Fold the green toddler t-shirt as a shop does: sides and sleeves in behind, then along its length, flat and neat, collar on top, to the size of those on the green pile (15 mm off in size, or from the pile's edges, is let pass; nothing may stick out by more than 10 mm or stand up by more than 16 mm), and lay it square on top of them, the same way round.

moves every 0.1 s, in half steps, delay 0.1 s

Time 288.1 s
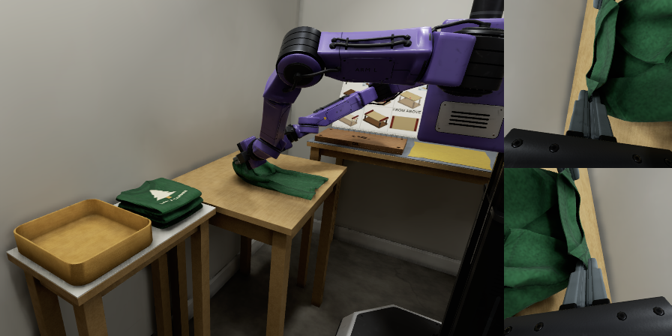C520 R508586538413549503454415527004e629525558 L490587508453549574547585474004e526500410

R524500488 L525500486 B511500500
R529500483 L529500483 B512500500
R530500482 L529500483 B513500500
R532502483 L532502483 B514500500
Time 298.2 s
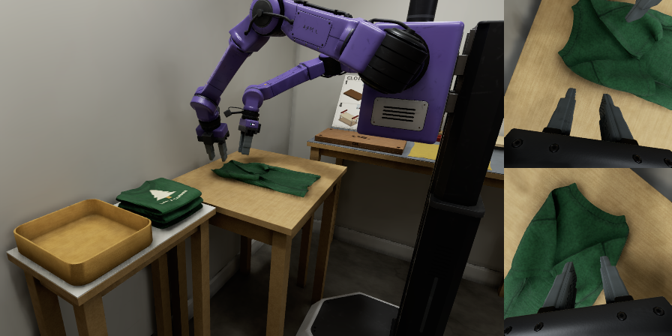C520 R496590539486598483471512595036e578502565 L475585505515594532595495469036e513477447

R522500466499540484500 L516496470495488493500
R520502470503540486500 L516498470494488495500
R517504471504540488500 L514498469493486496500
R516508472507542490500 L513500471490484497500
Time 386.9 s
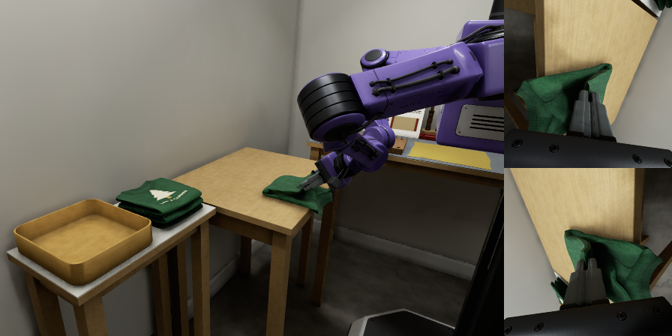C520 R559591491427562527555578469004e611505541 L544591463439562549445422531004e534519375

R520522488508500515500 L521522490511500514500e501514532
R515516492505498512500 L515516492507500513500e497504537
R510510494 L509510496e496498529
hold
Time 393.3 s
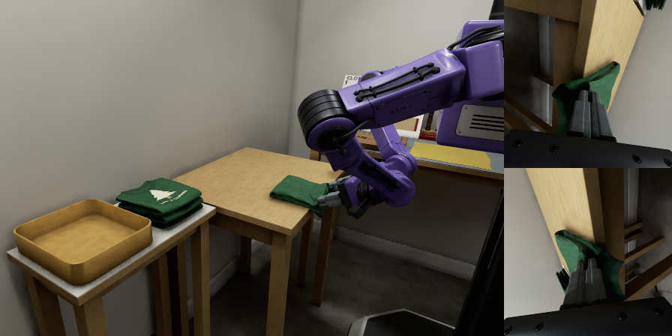C520 R569600485417547531541588477004e610522534 L555600458431547555459412523004e536526389

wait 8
R503500499499500502515 L503498499500500500514
R504498497 Le499496506
R505498498 L505496498e497492514
R505496498 L505496498e498490517
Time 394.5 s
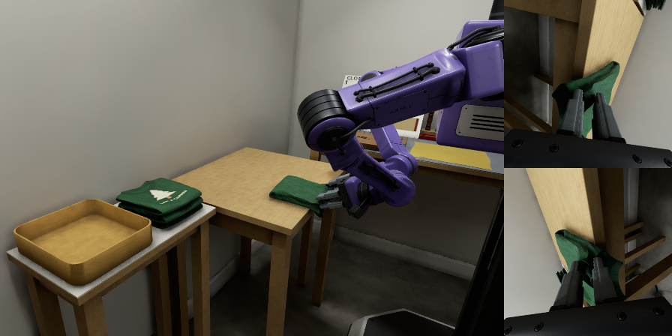C520 R570600485417547531541588477019e610522534 L555600457431547555459412523018e536526389

Le497492514
R503498499
L501500498
L501500498
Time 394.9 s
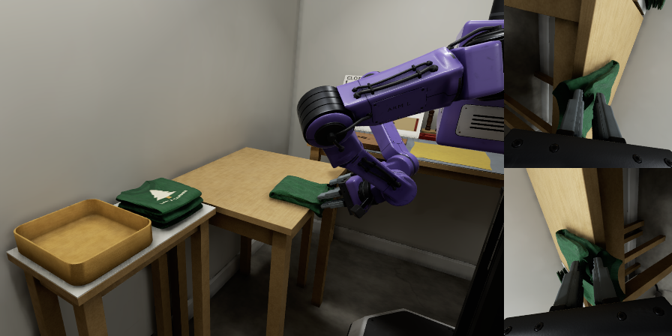C520 R570599485417546530541588477019e610523534 L556599457431546555459412523018e536525391

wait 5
R503498499 L503498499
R506498497 L506498497e500496509
R510496494502500501500 L510496494501502503500e500496513
R514494491501500503500 L515494492e502498517
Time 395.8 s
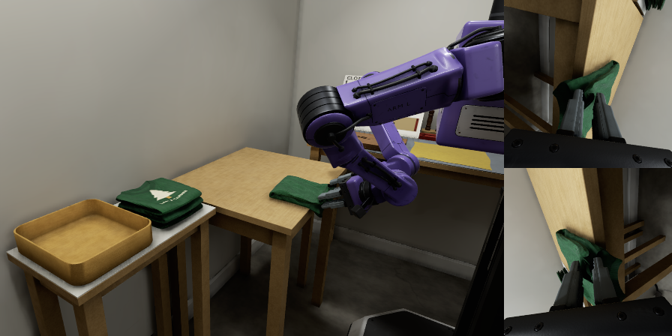C520 R571599485417546531541588477019e610523534 L556599457431547555459412523018e536525391

R518494491503498504500 L518494491503502504500e503502515
R521494490502498505500e499508493 L520494488503502504500e504506513
R523496490502498505500e495508488 L521496486504502505500e505508512
R524498488501496507500e494510486 L521498486504502505500e505510512
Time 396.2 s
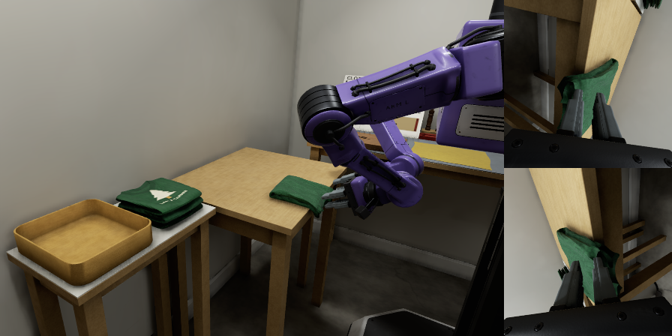C520 R573598483416545531539589478019e611525534 L559598455431545556461411523018e536525394

R523500490503496508500e499516488 L518500487506504505500e507512513
R523504490503496508500 L518504487505504507500e508516511
R522506491503496508500 L515506488505504507500e507514513
R520508492503496508500e501518489 L514506489505504507500e509514514
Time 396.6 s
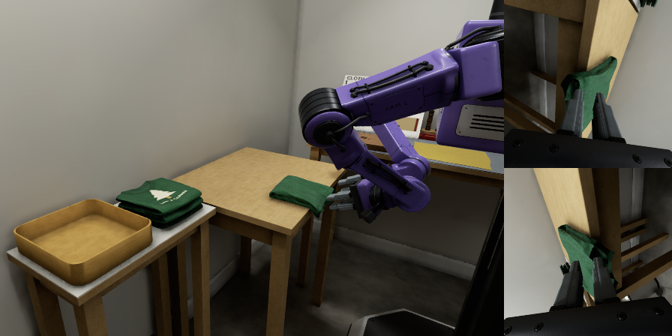C520 R577598481414541529536591480019e611527532 L562598453430541559464409521018e537526396

R516506495e496512487 L508506493e507508513
R511504497502498505500e492504485 L505506494503502504500e506506514
R507504499 Le504504509
hold
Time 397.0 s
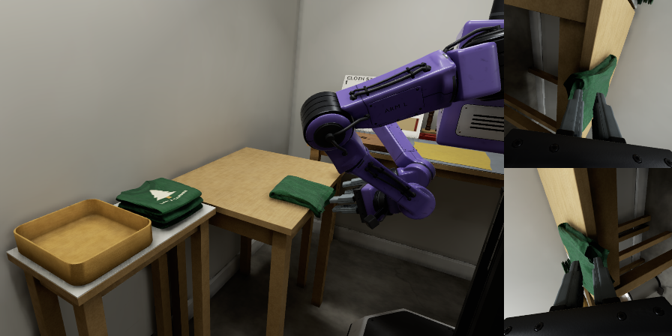C520 R579599480412538528533592481019e611529530 L563599452430538561467408519018e538528398

hold
hold
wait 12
R504504500501498503540 L504506497501500503540e503506506
R506510501502498505540 L505512496504500505540e508514511
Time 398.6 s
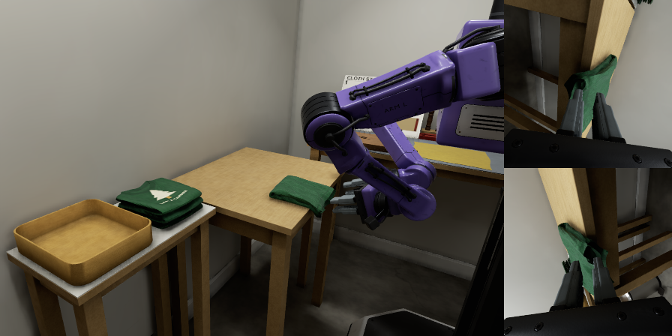C520 R580600480411537528533593482019e610529530 L564600452430537561467407519018e538528398

R510518503503496508540 L506522492505500507540e512522515
R509524505505494512531e499518484 L502528492508500511534e519528521
R502530510506494514500e493518474 L493534496509500514500e521528529
R492534516508496515500e492518471 L483538502508500515500e523526534
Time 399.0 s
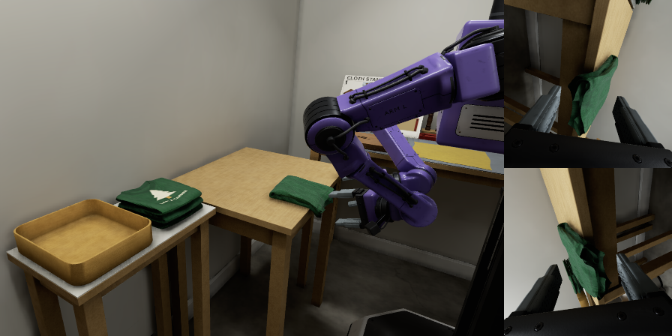C520 R581602481410533527530594483088e611532529 L564602451429533562470406517087e540531400

R478530520507498513500e493510478 L472532510507500513500e519512541
R469520525506500510500e489498486 L468522517506500510500e514496548
R463510524e480482483 L463510524e507480551
R459504524e469468477 L461504527e502470548
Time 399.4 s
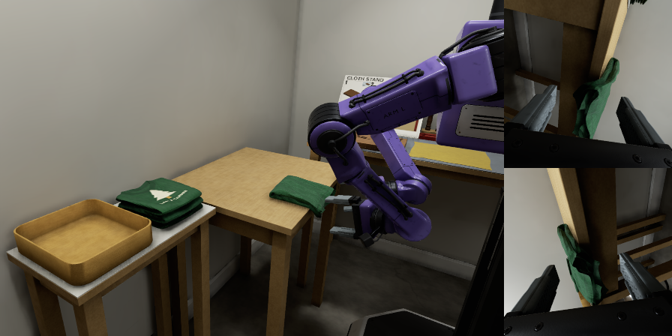C520 R579607484407525527523597488087e610534525 L561608452427525564477403512087e543534406

R455500522e467460476 L458500530e500466543
R450498519 L455500531e503462547
R451498517500500500500 L457500532e507460551
R452498515 L459500531e509464548
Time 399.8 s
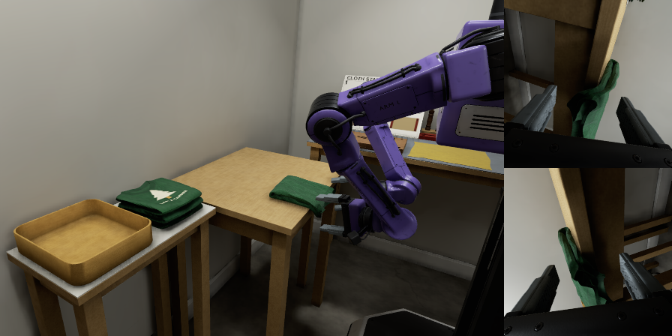C520 R572607487407524527522597488087e605529522 L555608456427524564479403511087e544529413

R461498511 L466500527
R467498508 L472500519
L482500513
hold
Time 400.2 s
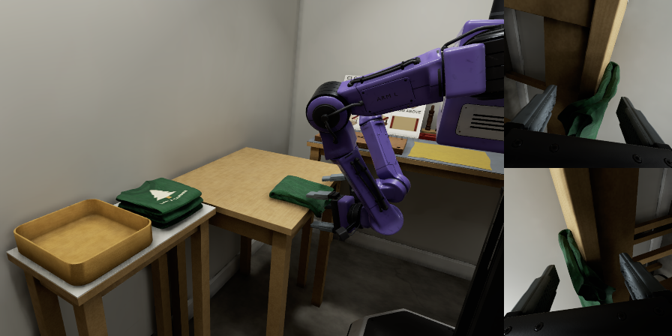C520 R565607489407524527521597488087e602524519 L549608461427524564479403511087e545524420

hold
R499500502 L500498500
hold
hold
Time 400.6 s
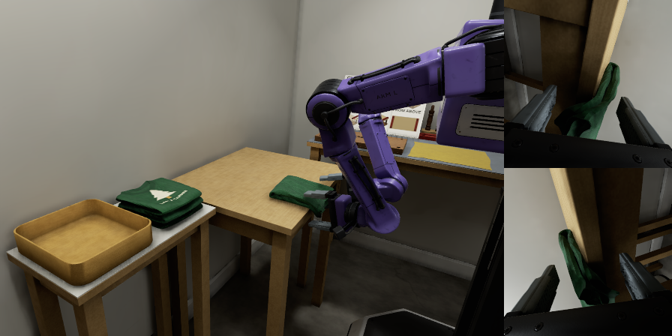C520 R564607490407524527521597488087e602524519 L548608462427524564478403511087e545523421

R500498500 L500498500
R500496500 L500496500
R501492498 L500492500
R501490498 L503488499
R501486498 L503484499
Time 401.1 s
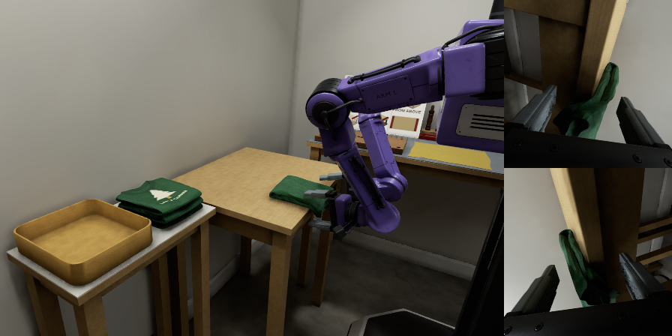C520 R564606490407524527521597488087e602523519 L548608462427524564478403511087e545523420

R503484499 L503482499
R503482499 L504480497
R503482499 L504480497
R503484499 L505480496
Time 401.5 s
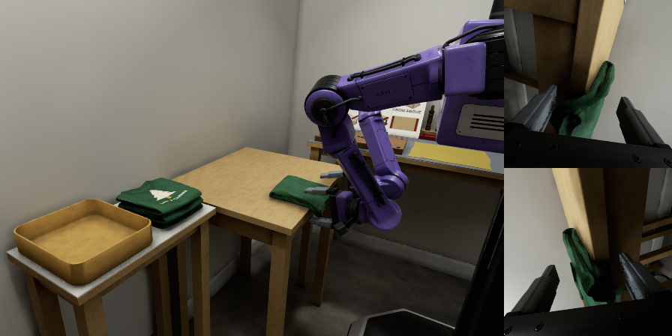C520 R564604490407524527521597488087e601522520 L548605461427524564478403511087e544521420

R503484499 L506480497
R504484497 L506482497
R504484497 L508482497
R504484497 L508482497
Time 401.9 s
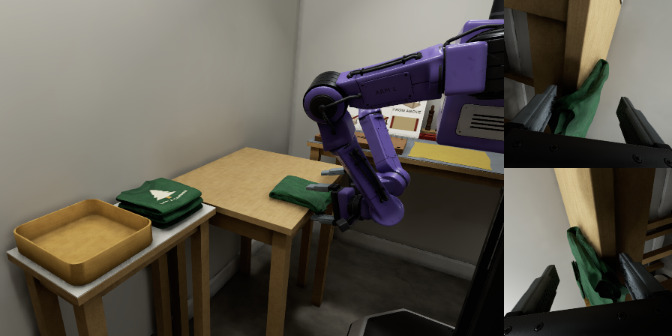C520 R565601489407524527522597488087e601520521 L549602461427524564478403512087e543519419

R503484499 L506480497
R503484499 L506482497
R503484499 L505484496
R503488499 L504488497
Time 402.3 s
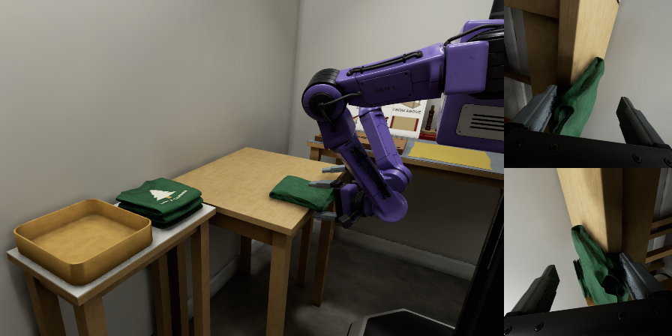C520 R565599489407524527522597488087e601519522 L550599460427524564478403512087e542518418

R501490498 L504490497
hold
R500496500
hold
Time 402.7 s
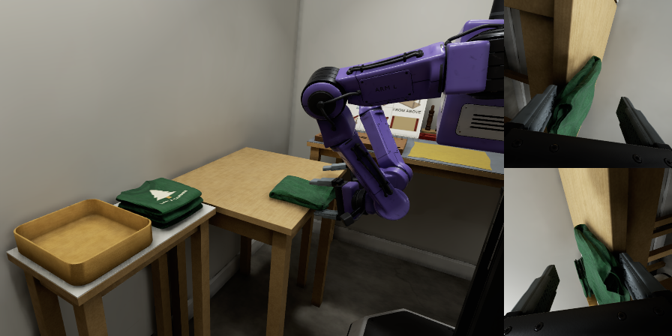C520 R565597489407524527521597488087e601518523 L551597460427524564478403511087e541517417

hold
hold
R501502498500500500497 L500502500499500502497
R501502498502500501500
R503504499501500503500 L503504499501500503497
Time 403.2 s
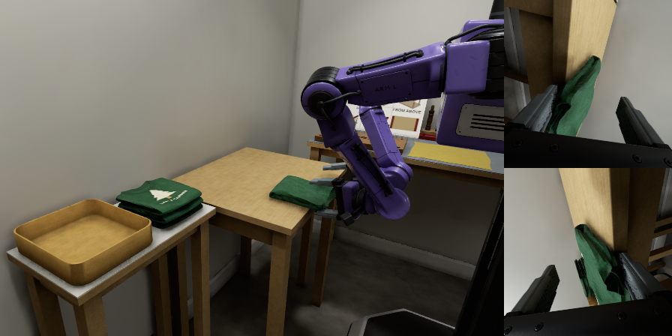C520 R565597489407524527521597488087e601518523 L551597460427524564479403511084e541517417

R503504499502500505497 L503504499503500504500
R504506497503500506500 L504506497503500506497
R504506497505500507497 L504506497504500509500
R504506497504500509500 L504504497504500509497
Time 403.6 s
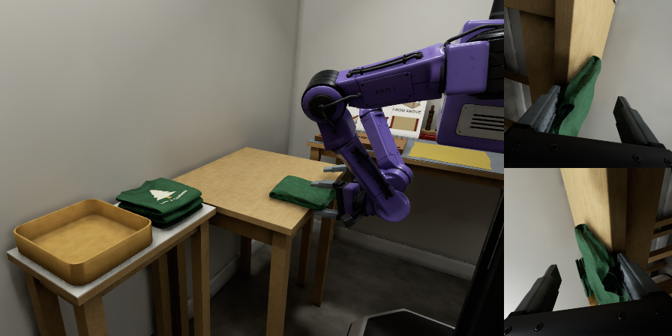C520 R566598489406521527519598489081e602520523 L551598460426522564481403511078e541519417

R504504497506500510497 L504504497506500510500
R505504498505500512500 L505504498505500512497
R505502498507500513497 L505502498507500513500
R505502498506500514500 L505502498507500513497
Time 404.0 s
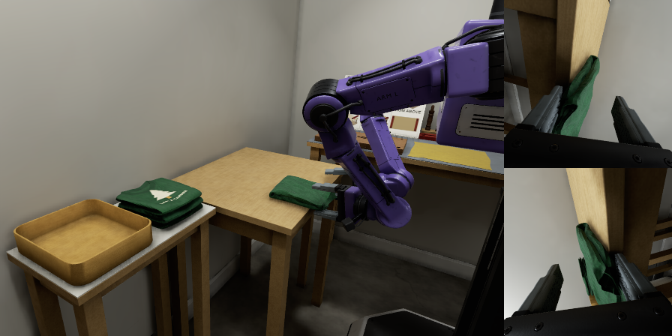C520 R566599488405516528514599492075e604524523 L552599459425516564486401508072e542524415

R504502497506500514497 L504502497509500514500
R504504497508500515500 L504504497508500515497
R505504496508500515497 L504504497508500515500
R504504497508500515500 L505504498508500515497
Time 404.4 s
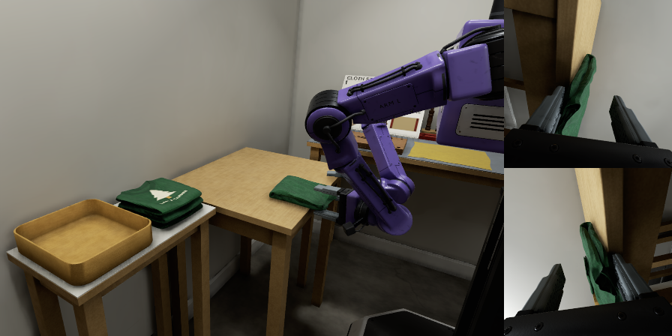C520 R567599488404508528507600496070e606529523 L552599459424508565493400504066e543529412

R505504498508500515497 L505504498508500515500
R505504498509500514500 L504504497508500515497
R505504498509500514497 L504504497508500515500
R504504497507500513500 L504504497506500514497
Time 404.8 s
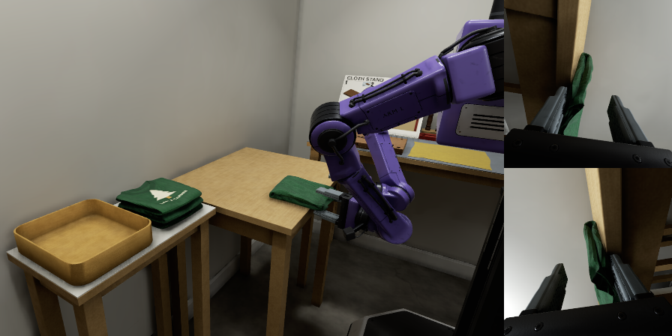C520 R568600488404498529499600501064e609535523 L553600459424499565501400499060e545535408

R504504497507500513497 L504504497507500513500
R503504499507500513500 L504504497507500513497
R503504499507500513497 L501504498507502513500
R503504499505498512500 L501504498505502512497
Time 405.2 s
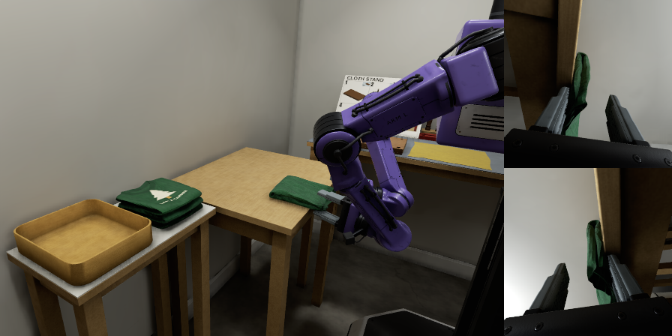C520 R568600487405491529492600505058e612539522 L553600458424490564509400495054e547539406

R503504499504498509497 L500504500504500509500
R500504500504500509500 L502504501505500507497
R500504500503500506497 L502504501503500506500
R500504500502500505500 L500504500502500505497
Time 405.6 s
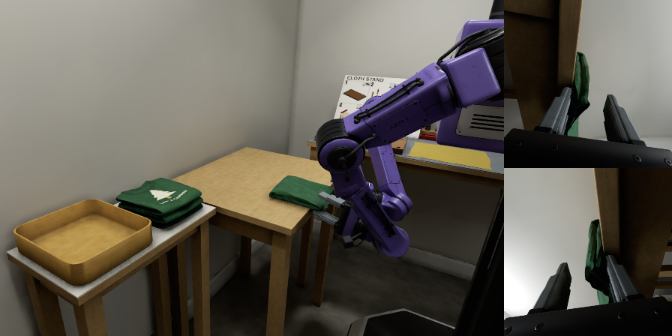C520 R568601487405484528486599508052e614542521 L553601458425484564514401492048e548542404

R500504500503500504497
R500504500501500503500 L500504500501500503497
R500504500502500501497 L500504500
R500504500500500500500 L500504500502500501497
